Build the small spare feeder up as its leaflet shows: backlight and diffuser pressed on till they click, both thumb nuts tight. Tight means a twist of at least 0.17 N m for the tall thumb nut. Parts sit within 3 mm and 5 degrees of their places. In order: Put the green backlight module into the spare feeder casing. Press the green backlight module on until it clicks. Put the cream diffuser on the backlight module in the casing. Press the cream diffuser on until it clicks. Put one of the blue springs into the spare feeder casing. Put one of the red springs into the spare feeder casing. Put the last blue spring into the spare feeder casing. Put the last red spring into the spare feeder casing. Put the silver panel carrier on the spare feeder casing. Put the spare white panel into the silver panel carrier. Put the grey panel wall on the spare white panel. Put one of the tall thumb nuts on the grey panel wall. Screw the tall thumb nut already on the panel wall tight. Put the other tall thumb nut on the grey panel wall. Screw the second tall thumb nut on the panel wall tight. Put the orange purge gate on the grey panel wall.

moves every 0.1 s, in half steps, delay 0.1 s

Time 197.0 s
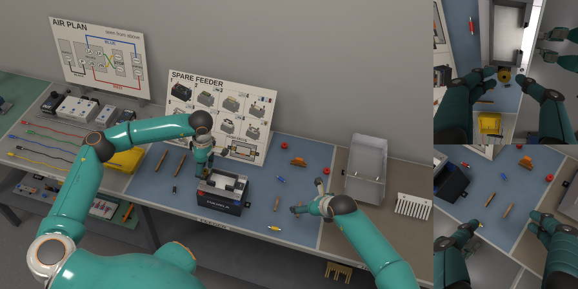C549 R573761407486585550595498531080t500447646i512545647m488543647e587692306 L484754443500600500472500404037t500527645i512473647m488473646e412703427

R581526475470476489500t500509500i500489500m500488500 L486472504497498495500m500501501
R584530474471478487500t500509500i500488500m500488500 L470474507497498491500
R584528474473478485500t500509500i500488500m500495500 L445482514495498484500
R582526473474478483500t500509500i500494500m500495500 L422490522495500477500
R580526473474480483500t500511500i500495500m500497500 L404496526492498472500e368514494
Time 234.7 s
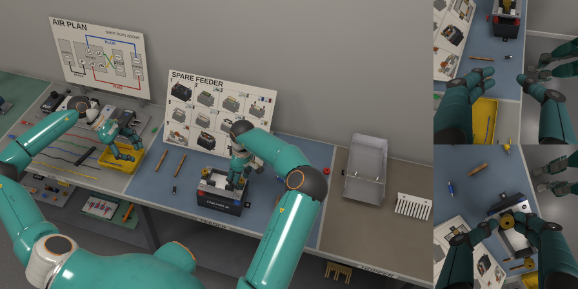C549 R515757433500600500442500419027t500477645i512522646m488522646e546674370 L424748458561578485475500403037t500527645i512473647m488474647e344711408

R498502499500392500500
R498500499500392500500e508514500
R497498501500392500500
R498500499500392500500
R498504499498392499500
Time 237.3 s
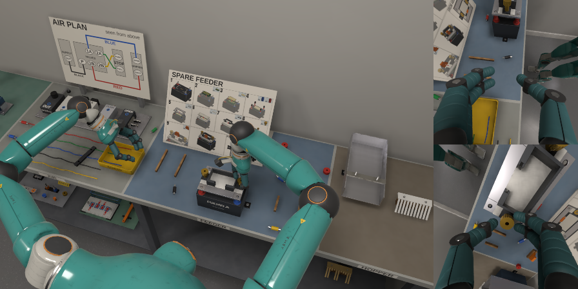C549 R515757432500600500479500598022t500480646i512519647m488520646e556692370 L424748459561578485475500403037t500527645i512473647m488474647e344711408

Rt500505500i500495500m500495500
Rt500501500i500495500m500500501
Rt500501500i500499500m500499500
Rt500512495i500492497m500491497
Rt500521491i500486494m500484494
R500500500500504500500t500521490i500485493m500483493
R500500500500520500500t500521490i500485493m500483493
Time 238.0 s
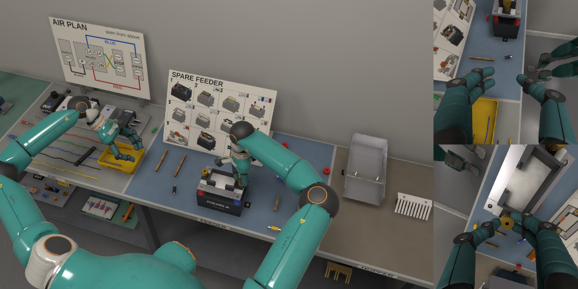C549 R515757432500600500479500598015t500484645i512515646m488517647e556692370 L424748458561578485475500403037t500527645i512473647m488474647e344711408

R499500502500540500500i500485494e496490501
R499500502500570500500
R499500502500596500500
R499500502500608500500t500523489i500484494m500481493
R499500502500612500500t500520491i500486495m500483494e492482500
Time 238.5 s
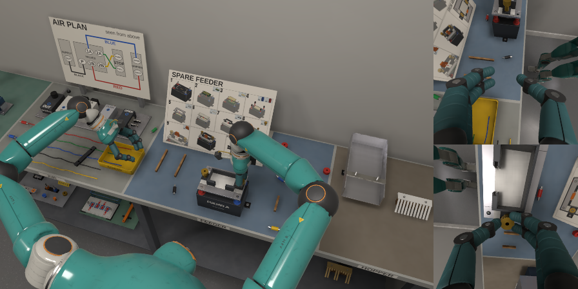C549 R515757432500600500528500596014t500484645i512514646m488517646e555690370 L424748458561578485475500403037t500527645i512473647m488474647e344711408

R499500502501610498500t500523489i500484494m500481493
R500500500501610498500t500525487i500482492m500479491
R500500500500610500500t500528485i500479491m500477490
R500500500500612500500t500522489i500483493m500481492
R502500501500612500500e492482500
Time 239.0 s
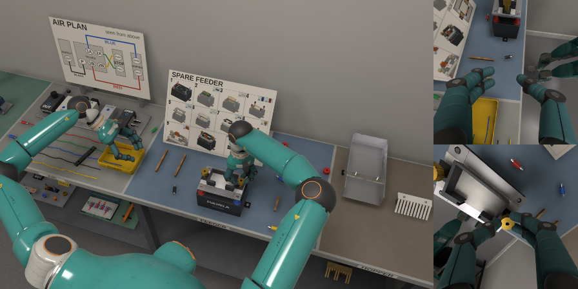C549 R514757433500600500596500526013t500485645i512514646m488517646e553687371 L424748459561578484475500403037t500527645i512473647m488474647e344711408

R501500503502610501500t500525487i500482492m500479491
R501500503503610499500t500527485i500480491m500477490
R502500501501610498500
R502500501500610500500e487480500
R502500501500610500500m500477489
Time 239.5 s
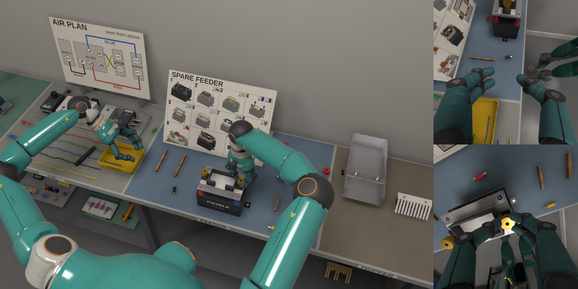C549 R515757433500600500572500431013t500485645i512514646m488517646e551683370 L424748458561578485475500403037t500527645i512473647m488474647e344711408

R502500501502612501500
R502500501502610501500
R502500501500610500500
R502500501501610498500
R502500501501612498500e482474498
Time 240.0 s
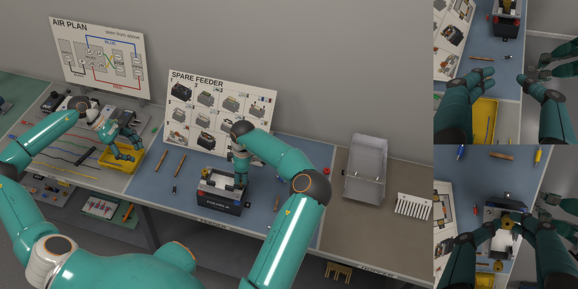C549 R515757433500600500479500402013t500485645i512514646m488517646e548678370 L424748458561578485475500403037t500527645i512473647m488474647e344711408

R502500501502610501500
R502500501502612501500t500522490i500484493m500480492
R503500499501610498500t500521490
R500500500501610498500t500524488i500482492m500478491
R499500502501612498500t500526486i500481491m500474489
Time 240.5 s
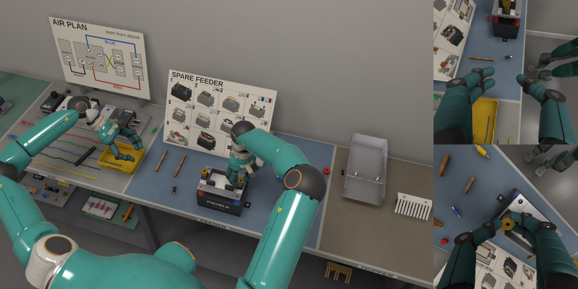C549 R516757432500600500405500467013t500486645i512513646m488518647e544672369 L424748458561578485475500403037t500527645i512473647m488474647e344711408

R501500504503612499500i500485493m500473488e471476499
R502500507503606499500i500491496m500470487
R504502508503580499500i500497499m500469486
R505506506500548500500i500500501
R505504506500524500500i500503502m500468485
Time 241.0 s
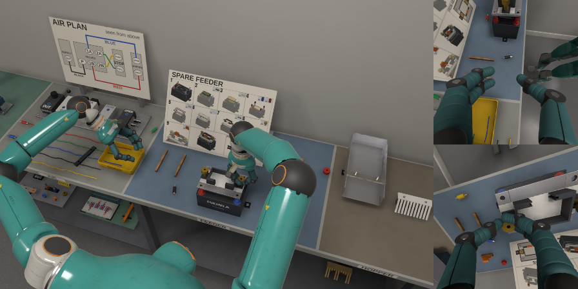C549 R515757431500600500417500556006t500487644i512501641m488521647e538666369 L424748458561578484475500403037t500527645i512473647m488474647e344711408

hold
Ri500504502m500466484
hold
Rt500518491m500473489
Rt500506498i500501501m500490498
Rt500499500i500501500m500501500
Rt500498500i500502500m500502500
Rt500497499i500504500m500503500
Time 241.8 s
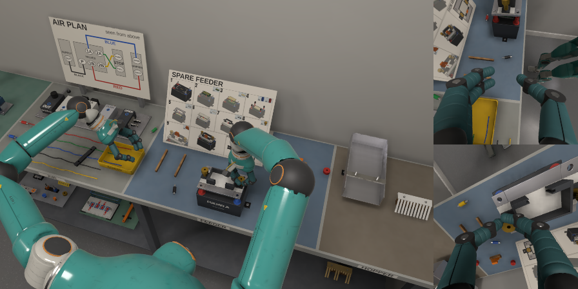C549 R515757431500600500424500564007t500487644i512500641m488522647e537665369 L424748458561578485475500403037t500527645i512473647m488474647e344711408

Rt500497500i500506501m500505501
Rt500492501i500520505m500507501
Ri500526506m500507500
Rt500494501i500531507m500507500
Ri500533508
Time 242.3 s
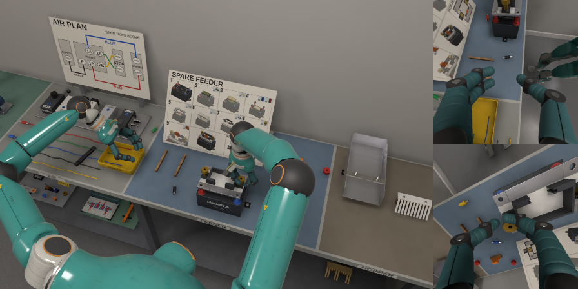C549 R516757431500600500424500565021t500479645i512505640m488527646e537665368 L424748458561578485475500403037t500527645i512473647m488474647e344711408

R501506511i500532507
Ri500510502m500498501
Ri500493499m500495500
Ri500487499m500494500
Ri500489499m500495500
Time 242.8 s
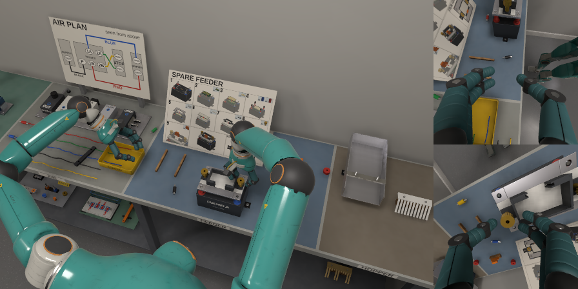C549 R516757432500600500424500565035t500477645i512532647m488527647e537666369 L424748458561578485475500403037t500527645i512473647m488474647e344711408

Rt500499500
hold
R500500500500492500500i500498500
R500500500500478500500
R502500501500450500500
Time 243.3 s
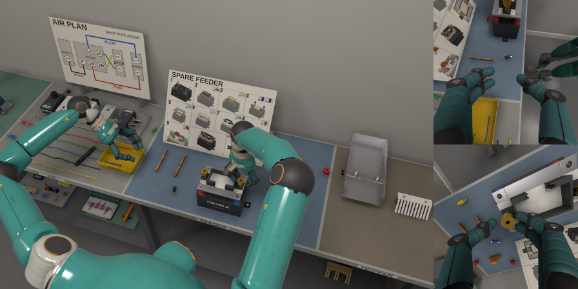C549 R516757432500600500422500563031t500476645i512524647m488523647e537666369 L424748459561578485475500403037t500527645i512473647m488474647e344711408

R502500501500418500500
R499502502498398499500
R499502502498392499500
R499500502498390499500
R499500502499390502500
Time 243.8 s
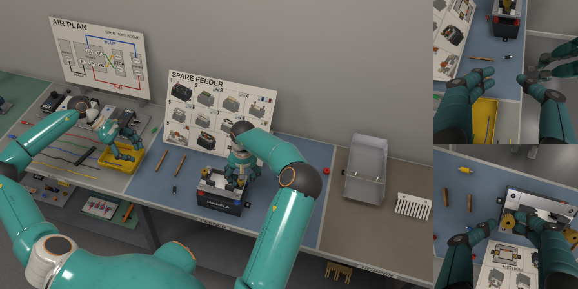C549 R516757433500600500400500493030t500476645i512523647m488523647e543671369 L424748458561578485475500403037t500527645i512473647m488474647e344711408

R499500504499390502500e516518503
R499500502500390500500
R496500501500390500500
R497500501500392500500
R497502501500406500500
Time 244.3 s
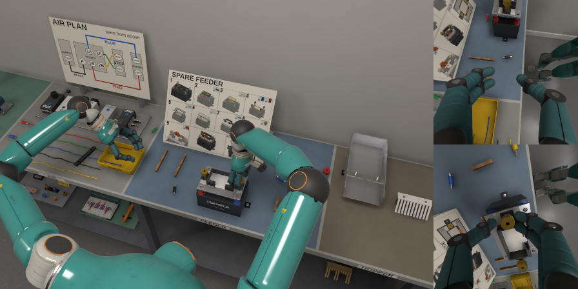C549 R515757433500600500454500411030t500476645i512523647m488523647e547676370 L424748459561578485475500403037t500527645i512473647m488474647e344711408

R498500499498428499500
R498500499498456499500
R500502500500482500500
hold
hold
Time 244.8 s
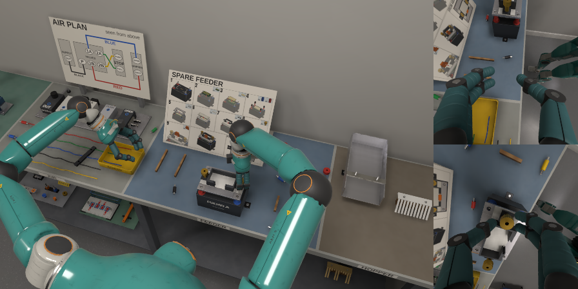C549 R515757433500600500509500400030t500476645i512523647m488523647e549680370 L424748459561578485475500403037t500527645i512473647m488474647e344711408

hold
Rt500504501i500494500m500495500
hold
Rt500505500i500494500m500495500
Rt500506500i500494500m500494500
Rt500506500i500494500m500499500
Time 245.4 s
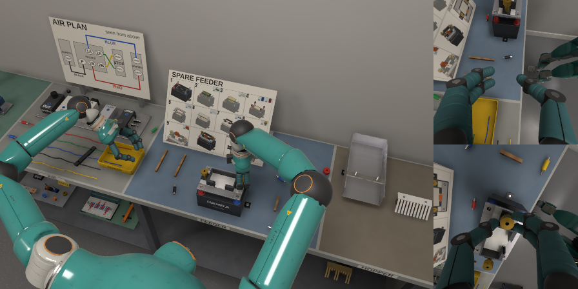C549 R515757433500600500509500400022t500480646i512518647m488519647e549680370 L424748458561578485475500403037t500527645i512473647m488474647e344711408

Rt500506500i500494500
Rt500510495i500492496m500490496
Rt500518491i500485493m500483493
R500500500500506500500t500520490i500483492m500481493
R498500499500518500500t500520490
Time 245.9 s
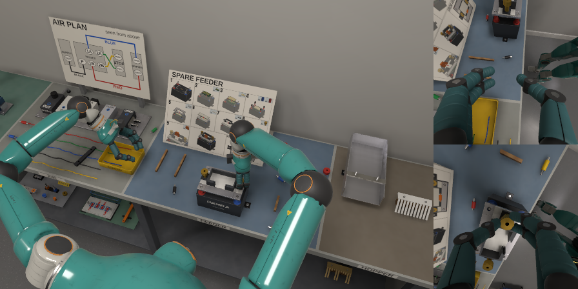C549 R515757433500600500508500400014t500484645i512514646m488517646e549680370 L424748459561578484475500403037t500527645i512473647m488474647e344711408

R498500499500530500500t500523488i500482492m500480492
R498500499500542500500t500520491i500485494m500482494e490488499
R498500499500544500500t500522489i500483493m500480492
R498500499500540500500t500524488i500482492m500477491
R497502501500528500500t500527486i500481491m500474489
